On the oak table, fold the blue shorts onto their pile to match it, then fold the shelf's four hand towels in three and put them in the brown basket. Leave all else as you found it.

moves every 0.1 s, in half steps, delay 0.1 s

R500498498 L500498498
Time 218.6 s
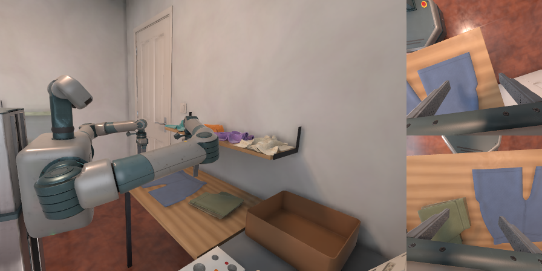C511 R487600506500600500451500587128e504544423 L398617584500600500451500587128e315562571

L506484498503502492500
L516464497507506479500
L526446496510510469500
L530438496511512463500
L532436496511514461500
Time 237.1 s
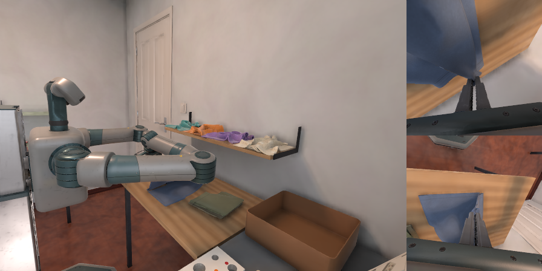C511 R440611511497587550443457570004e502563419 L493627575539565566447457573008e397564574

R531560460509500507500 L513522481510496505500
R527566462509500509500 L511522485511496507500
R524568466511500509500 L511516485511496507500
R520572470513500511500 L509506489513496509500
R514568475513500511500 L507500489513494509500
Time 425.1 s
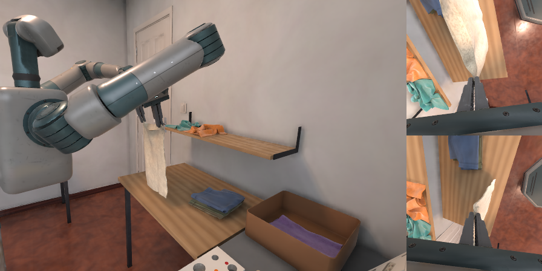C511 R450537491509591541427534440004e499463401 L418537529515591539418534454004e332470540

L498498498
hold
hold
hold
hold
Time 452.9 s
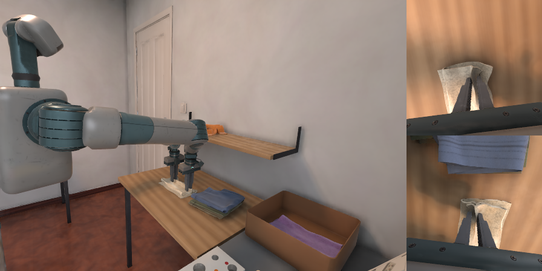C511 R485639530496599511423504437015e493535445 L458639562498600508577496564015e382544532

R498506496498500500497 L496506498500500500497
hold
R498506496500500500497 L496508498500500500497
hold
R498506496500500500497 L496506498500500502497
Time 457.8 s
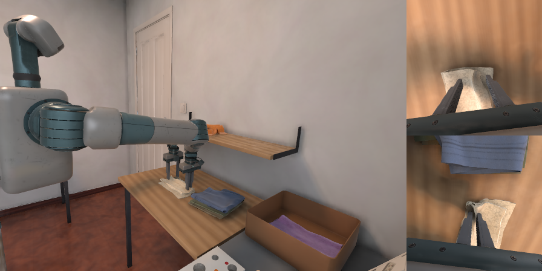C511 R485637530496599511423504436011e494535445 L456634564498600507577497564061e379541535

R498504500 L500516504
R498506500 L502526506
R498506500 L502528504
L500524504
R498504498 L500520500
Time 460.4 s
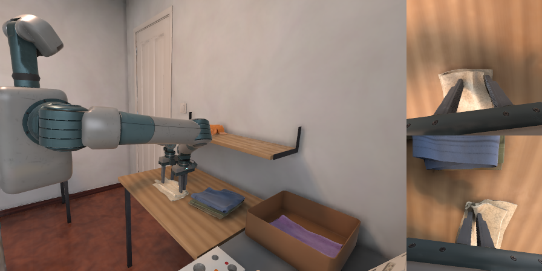C511 R476639523496599511423504436011e497534442 L448640557492600503577504564055e375544537

L494508496498500502497
hold
L496508498498500502497
hold
L496508498498500502497
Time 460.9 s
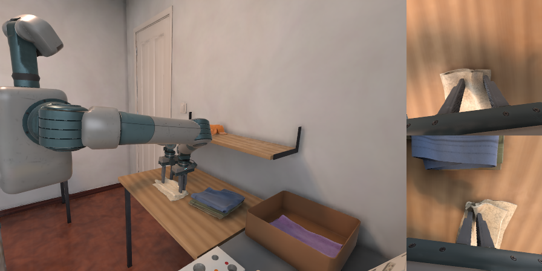C511 R476639523496599511423504436011e497534442 L447640557491600502577506564050e375545537

hold
L496508498498500502497
hold
R496506494 L496508496498500504497
hold
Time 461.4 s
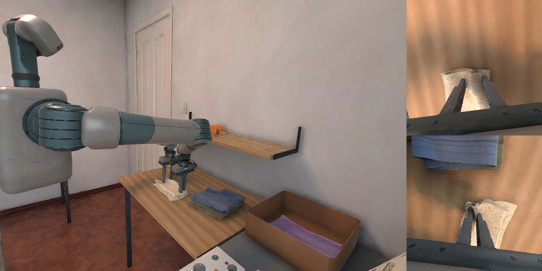C511 R476639523496599511423504436011e497534442 L447640557490600501577507564042e376545536

R496508496 L496508496498500504497
L496508498496500502500
L496508498496500502497
hold
L496508498498500502497
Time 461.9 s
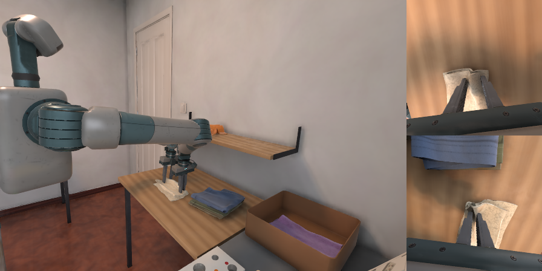C511 R476639523496599511423504436011e497534442 L448640557488599499577509564037e377545535

hold
R498506496 L496508496500500502497
hold
L496506496500500500497
hold
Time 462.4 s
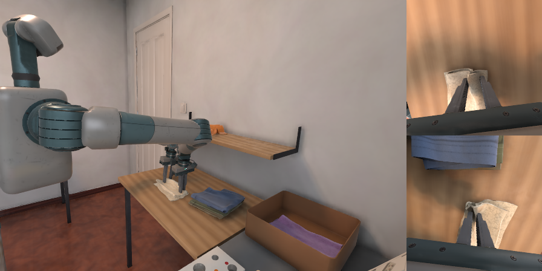C511 R476639523496599511423504436011e497534442 L448640557488599499576510564030e378546534

R496508496 L496508498500500500497
hold
L496508498500500502497
hold
L496506496500500500497
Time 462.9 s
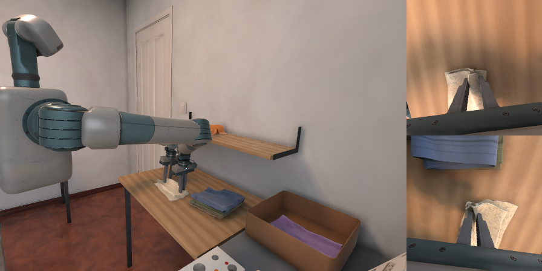C511 R476639523496599511423504436011e497534442 L448640557488599499576510564026e378546535

hold
L496508498500502500497
hold
L496508498498500500497
hold
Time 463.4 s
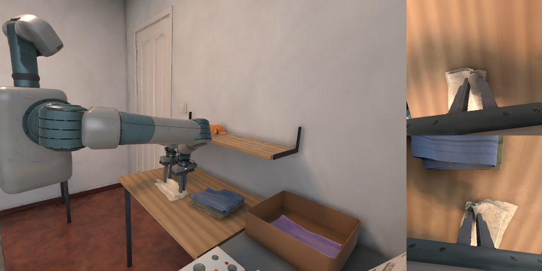C511 R476639523496599511423504436011e497534442 L448640557488599499577510563023e378546535

L496508498500500500497
L496506498500500500495
L496506498500500502505
L496506498500500500505
hold
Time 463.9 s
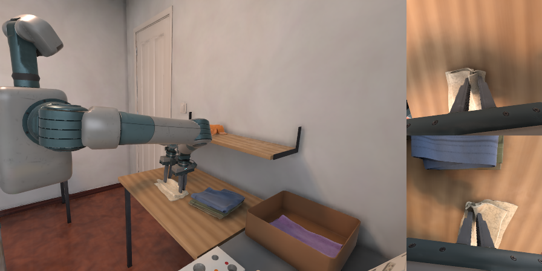C511 R476639523496599511423504436011e497534442 L448639557487599499577510563019e378546534

L496506498500500500505
L496504498
L496504498500500500505
hold
L496506500500500500505
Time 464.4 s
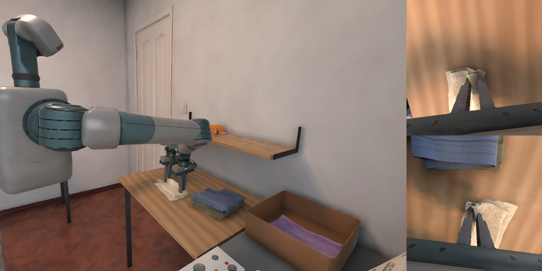C511 R476639523496599511423504436011e497534442 L448639557487599499577510563017e378546534

hold
hold
hold
R498506496
R498504496498500500514
R496500494498500502500
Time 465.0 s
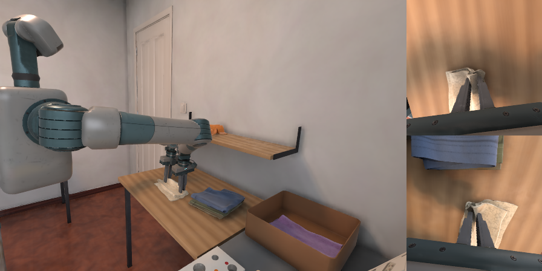C511 R476639523496599511423504436011e497534442 L448639557487599499577511563017e378546534

R496496494498500502515
R498492494496500504500
R498488494496500504512
R498486494496500504500
R497486492496500504511
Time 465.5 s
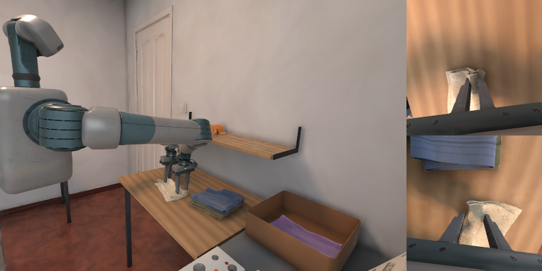C511 R475638522494599509423501436051e497534441 L448639557487599498577511563017e378546534

R497490488496500504500
R499492486494500504500
R499496488
hold
hold
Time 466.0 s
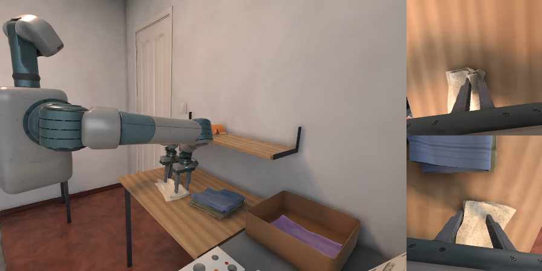C511 R475636520491599506423497436062e498533440 L448639557487599498577511563017e378546534

hold
R498500498
R493506492502500500500
R489514485502500498500
R489520485
R493522490
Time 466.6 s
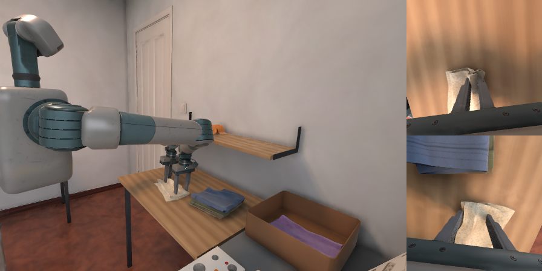C511 R474638518491599506423497436062e499534439 L448639557487599498577511563017e378546534

R498518496
R498514498
R498508498
hold
hold
hold
